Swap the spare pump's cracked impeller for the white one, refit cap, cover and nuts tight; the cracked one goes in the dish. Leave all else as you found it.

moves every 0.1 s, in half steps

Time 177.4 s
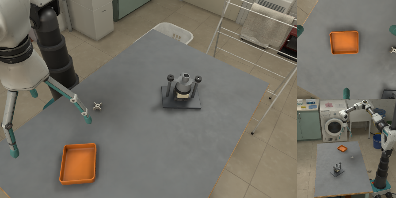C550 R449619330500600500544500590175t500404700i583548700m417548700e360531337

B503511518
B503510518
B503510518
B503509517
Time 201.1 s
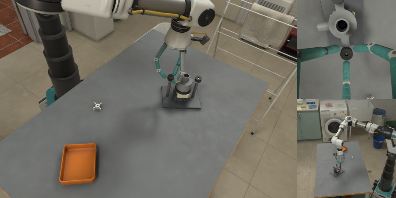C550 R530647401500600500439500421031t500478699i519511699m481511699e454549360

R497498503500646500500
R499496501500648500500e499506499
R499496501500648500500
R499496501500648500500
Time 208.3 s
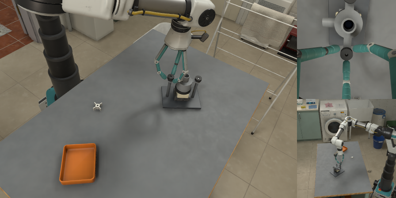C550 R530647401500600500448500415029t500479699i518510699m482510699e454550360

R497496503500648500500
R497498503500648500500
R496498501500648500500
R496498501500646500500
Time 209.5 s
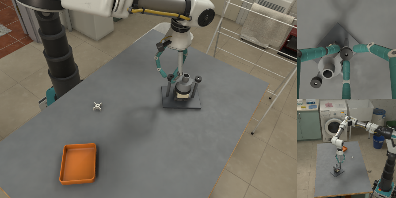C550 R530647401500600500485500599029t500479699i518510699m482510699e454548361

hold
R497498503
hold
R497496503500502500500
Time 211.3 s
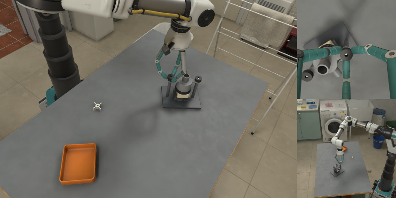C550 R530648401500600500443500582020t500483699i513509699m486508699e454549360

R499496501500352500500
R499496501500352500500
R497496503499352499500
R497496503499352499500
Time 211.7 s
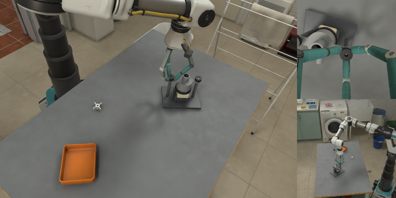C550 R530648401500600500403500525020t500483698i513509699m486508699e454549360

R497496503500352500500
R499496501500352500500
R499496501500352500500
R497496503500352500500
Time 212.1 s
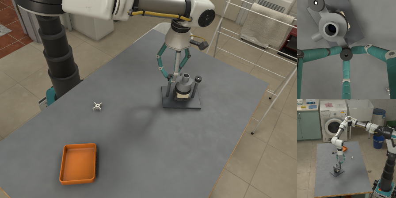C550 R530648401500600500422500438020t500483699i513508699m486508699e454550360

R497496503500352500500
R497496503500352500500
R497496503500354500500
R497496503500352500500i492493496m511495496
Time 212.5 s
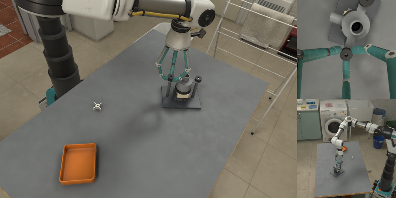C550 R530647401500600500492500400020t500483699i513508699m486508699e454550360

R497496503500352500500
R497496503500352500500
R497496503500352500500
R497496503500352500500
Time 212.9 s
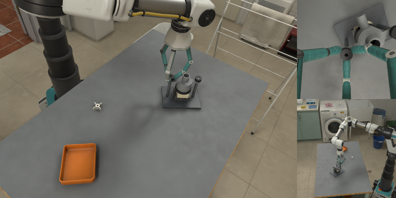C550 R530647401500600500567500426020t500483699i514508699m486508699e454551360

R497496503500352500500
R497496503500352500500t500508498i490493497m511493496
R497496503500360500500t500509498i488493496m512492496
R497494503500398500500t500510497i486492495m513491495
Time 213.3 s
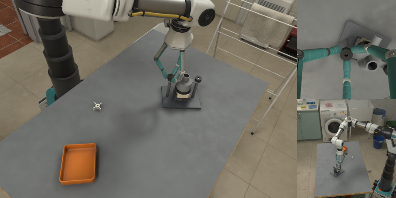C550 R530647401500600500600500498020t500483699i514507699m487509699e454551360

R496492501500442500500t500511497i485492495m514490495
R497492500i486492495m514490494
Rt500507498i491495497m510493496
hold
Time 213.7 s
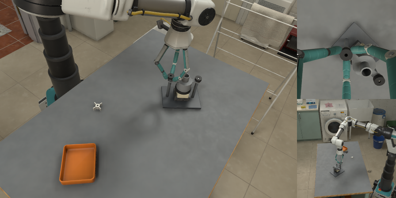C550 R530647401500600500597500523019t500483699i513508699m486508699e454550360

Ri491494497
R497496503
hold
R497492503
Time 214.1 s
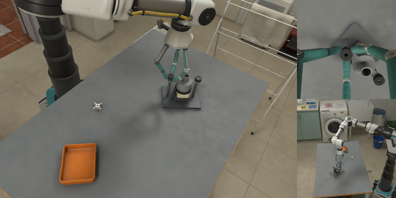C550 R530646401500600500597500523020t500483699i514508699m486508699e454550360

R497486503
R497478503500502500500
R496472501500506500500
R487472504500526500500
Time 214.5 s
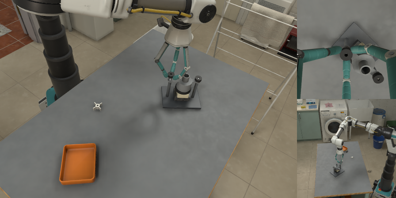C550 R530645401500600500597500522020t500483699i514508699m486508699e453549360

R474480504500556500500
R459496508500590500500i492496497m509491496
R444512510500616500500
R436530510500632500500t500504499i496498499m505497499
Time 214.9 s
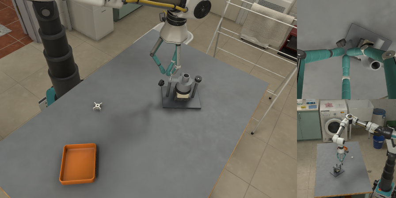C550 R525643402500600500598500482003t500490697i506503696m494501696e451542360

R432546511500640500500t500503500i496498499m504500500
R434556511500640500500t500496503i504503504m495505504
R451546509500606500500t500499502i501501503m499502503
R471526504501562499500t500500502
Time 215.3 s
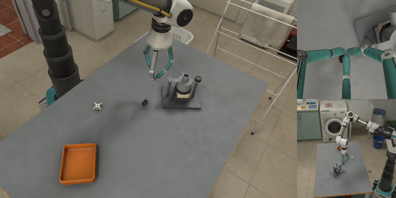C550 R515651403500600500561500420008t500488699i508504699m492505699e449535361

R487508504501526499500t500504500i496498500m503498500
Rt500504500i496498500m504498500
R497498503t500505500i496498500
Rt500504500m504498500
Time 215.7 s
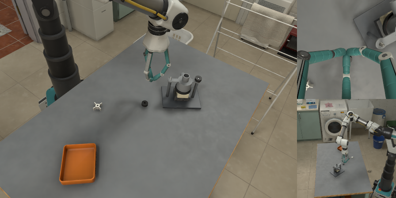C550 R513652404500600500551500414000t500493699i505503700m494503700e448534361

Rt500501500i501501500m500501500
R499492501500508500500t500494500i506503500m495503500
R499484501500524500500t500488499i510506499m490506499
R504474502500552500500t500484500i514508500m486508500
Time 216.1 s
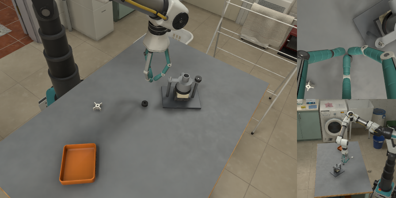C550 R514652404500600500547500412011t500488700i510506700m490506700e448534361

R508468500500582500500t500488500i511506500m489506500
R517466501500610500500
R525466501500630500500
R535468500500642500500
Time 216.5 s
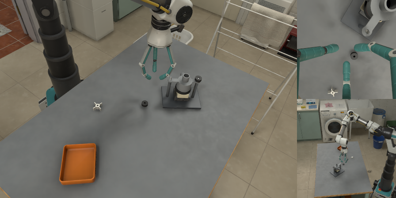C550 R516647403500600500497500400035t500476700i521512700m480512700e449532362

R544470501500646500500m499500500
R551474499500648500500
R557478500500648500500
R558482498500650500500e538516512
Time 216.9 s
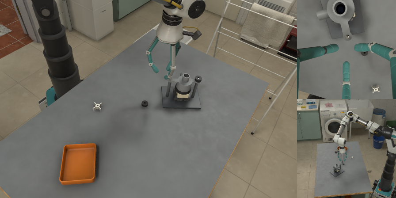C550 R524643403500600500425500434036t500476700i521512700m479512700e453533363

R560484497500650500500e542510516
R561486499500650500500e543500520
R561488499500648500500
R559492500499648499500
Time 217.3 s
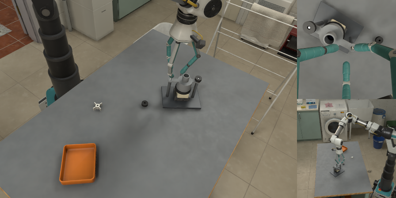C550 R534641402499600500401499511036t500476700i521512700m479512700e460533367

R559494500499648499500
R557494500499650499500
R554494500500650500500
R551496499501650499500
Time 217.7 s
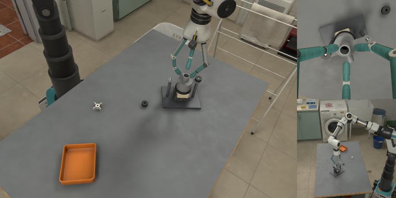C550 R543641402499600500433500574036t500476700i521512700m479512700e468528374

R545498499500648497500
R540498499499642499500
R535498500499634499500
R530498500500610500500
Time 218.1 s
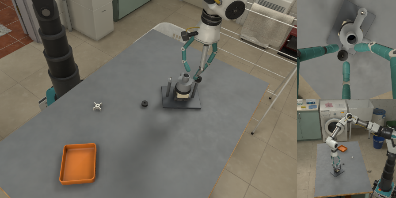C550 R551641402500600500516500599036t500476700i521512700m479512700e475523382

R525498501500580500500
R518498499501548499500
hold
R501498501500510497500
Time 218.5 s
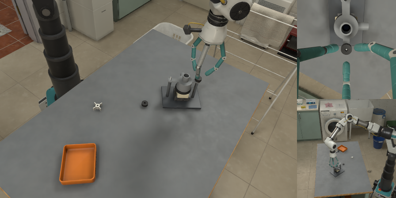C550 R555641402500600500549500587036t500476700i521512700m479512700e479522386

hold
hold
hold
R496510501499520501500
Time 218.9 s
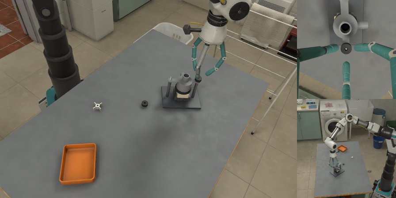C550 R556641402501600500552500586036t500476700i521512700m479512700e479522386

R496524501499538501500
R496532501499538501500
R497530500500524500500
R497522500
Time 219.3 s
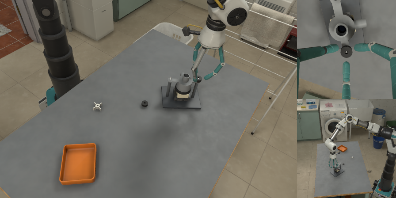C550 R555646402499600500566501575036t500476700i521512700m479512700e481522388

R497514500
hold
hold
hold
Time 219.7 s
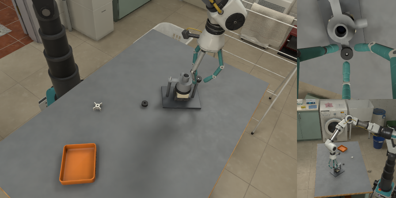C550 R555648401500600500567500575036t500476700i521512700m479512700e482524388

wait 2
Rt500503500i496498500m503499500
R496498504500498500500t500505500i495497500m505497500
R496498504500496500500t500505500i495497500
Rt500505500i495497500m505497500
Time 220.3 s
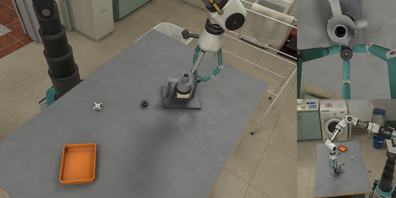C550 R555648402500600500566500575025t500481700i516509700m483509700e482524388

R496496501500496500500t500505500i495497500m505497500
R497496500500494500500t500505500i494497500m505497500
R497496500500486500500t500503499i496498498m504498498
R497496500500470500500t500507497i490494495m510495496
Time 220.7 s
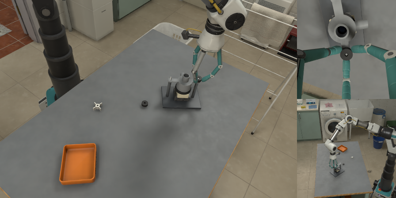C550 R555648402499600500562500579021t500483700i515509700m485508700e482524387

R496498501500434500500t500511495i484490492m515492493
R497496503500398500500t500512496i483489493m517491493e491536473
R497496503500370500500
R497494503500358500500i484490494
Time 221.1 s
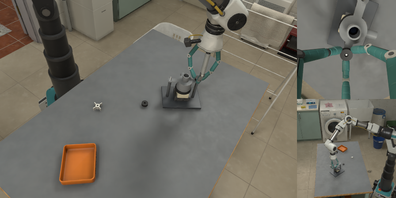C550 R555648402499600500512500599019t500484699i513508699m485507699e480527384

R499494501500354500500m518493494
R497494503501354499500
R496494501501352499500
R496496501501352499500
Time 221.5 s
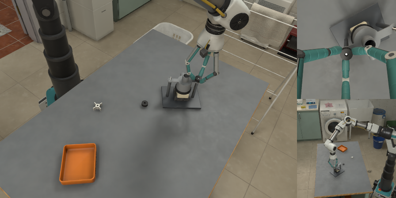C550 R555648402499600500436499577019t500484699i511511699m485507700e479532380

R496498501500352500500i487486494m518495494
R497496503500352497500t500510497i490487495m515496495
R497496503500352500500t500508498i491489496m513497496
R496496501500352500500m512496496
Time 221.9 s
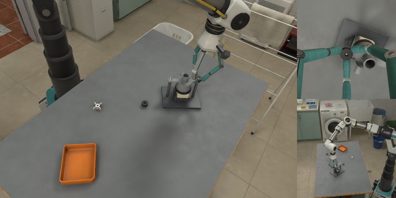C550 R555648402500600500400500506020t500484699i514508700m486508699e478536378

R496496501500352500500i488491495
R496496501501352499500m512495495e495530486
R497496500501352499500
R496496501500352500500t500509497i487491495m513494495
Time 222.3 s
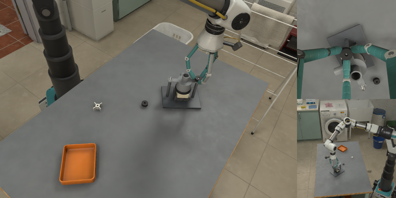C550 R555648401500600500427500431020t500484699i514508700m486508699e476539376

R497496503500352500500
R497496503500352500500t500510497i487491495
R496496501500352500500t500510497i486489494m515496495
R496496501500352500500i485488494m516494495e498524491
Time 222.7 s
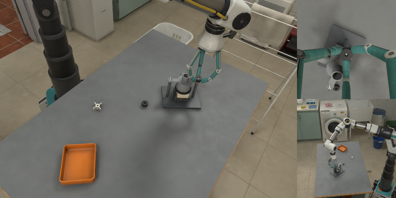C550 R555648402500600500501500400019t500484699i514508700m486508699e476541375

R496496501500352500500t500511496
R496496501500352500500m517494494
R496496501501352501500i484489493
R496496501501360501500
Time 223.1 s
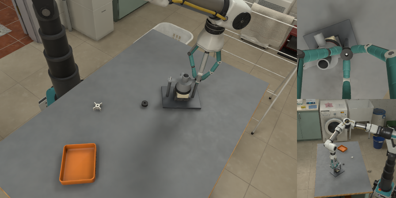C550 R555648402500600500566500425019t500484699i515507700m486508699e475544374

R496496501500398500500
R496496501500442500500
hold
hold
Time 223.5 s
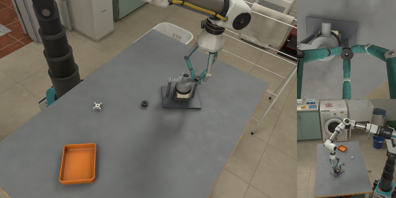C550 R555648402500600500592500461019t500485699i515508699m487508699e475544374

hold
hold
R497496503500502500500t500505498i491495497m508496497
R497494503500506500500t500499500i499500500m500500501
R497486503500518500500i501500500m499501500
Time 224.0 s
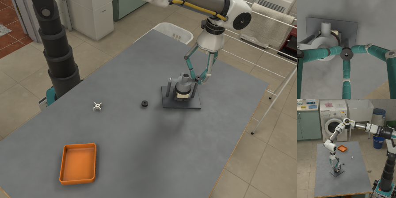C550 R555648402500600500592500460022t500483699i515509700m485509700e475544374

R496478501500534500500t500499500i502500500m499501500
R496478501500568500500t500498500i502500500m499501499
R496484501500602500500t500498500i502501500m498501500e500500500
R496494501500628500500t500498500i502502500m497501500
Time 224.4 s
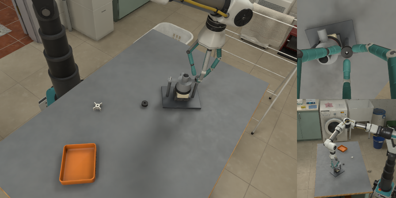C550 R555645402500600500575500434025t500481699i517509700m484510699e475543374

R497496500499638499500
R497498500499642499500t500499501
R497496503499644499500t500499501
R497496503500644500500
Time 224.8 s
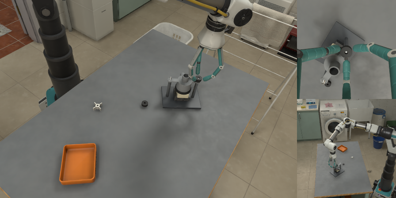C550 R555645401500600500498500400029t500479700i519510700m482511700e475541374

R497496503500644500500t500499500e505494506
R496496501500644500500
R496496501500644500500
R496496501499644499500
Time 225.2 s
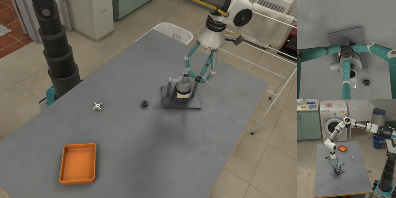C550 R555645402500600500427500432030t500479700i519510700m482511700e476540375

R497498503499644499500
R497498503499644499500e508492509
R496498501500644500500
R496496501500644500500
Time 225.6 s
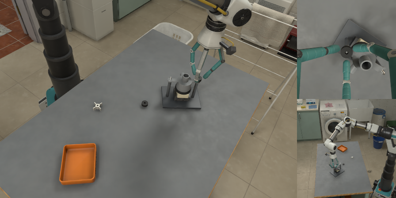C550 R555645402500600500400500494030t500479700i519510700m482511700e476537376

R496496501500644500500
R497496503500644500500
R496496501500644500500
R497496500500644500500
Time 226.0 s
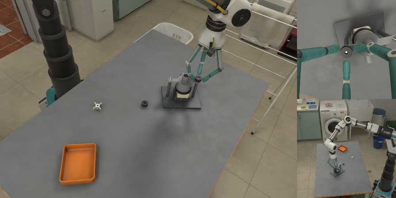C550 R555645402500600500433500575030t500479700i519510700m482511700e477533379

R497496500500644500500e509482516
R497496503499644499500
R497496503500644500500
R496496501500642500500e513482520
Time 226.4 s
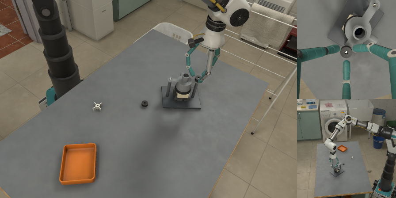C550 R555645402500600500507500600030t500479700i519510700m482511700e478528382

R497498500500638500500
R496506501500612500500
R496514501500582500500
R496514501500546500500
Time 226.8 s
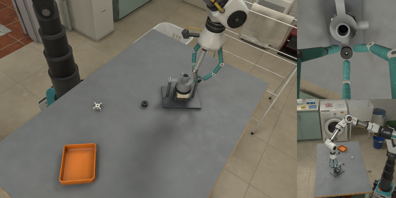C550 R555647402500600500562500578030t500479700i519510700m482511700e480525385

hold
hold
hold
hold
Rt500503500i497498500m503498500
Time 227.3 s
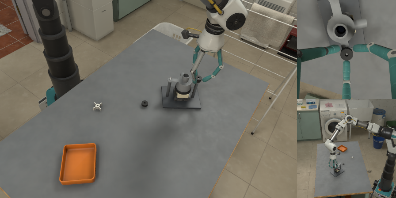C550 R555648401500600500567500575030t500479700i519510700m482511700e481525386

R497496503500498500500t500505500i495497500m504497500
R497496503500496500500t500505500i495497500m504497500
R497496503500492500500t500505500i495497500m505497500
R496496501500482500500t500502499i496498499m503499499
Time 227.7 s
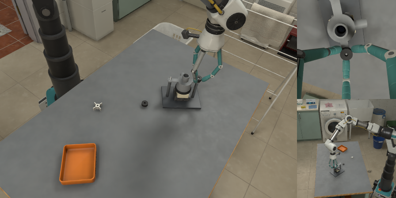C550 R555648402500600500565500576022t500483700i515508701m485508700e481525386

R496496501500468500500t500507497i491495496m509496496
R496498501500432500500t500511496i485492494m515492494
R497496503500398500500t500512496i484490493m518491493e494536476
R497496503500370500500
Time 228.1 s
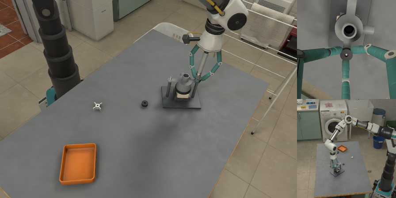C550 R555648402499600500531500595019t500484699i513508699m485507699e480527384

R499496501500358500500m518493494
R499496501500354500500
R497496503500354500500
R497496503501354499500
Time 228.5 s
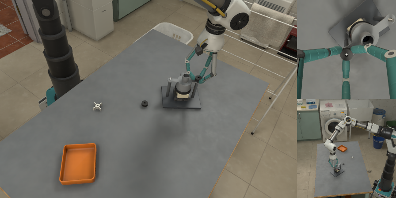C550 R555648402499600500453500588019t500484699i514508699m486507699e479532380

R496496501501352499500
R496496501501352499500
R496496501500352500500
R497496503500352500500e496530487
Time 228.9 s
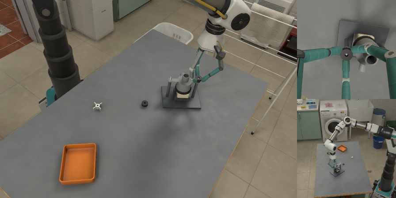C550 R555648401499600500403499526019t500484699i514508699m485507699e477536378

R496496501500352500500
R496496501500352500500
R496496501500352500500m518494494
R496496501500352500500
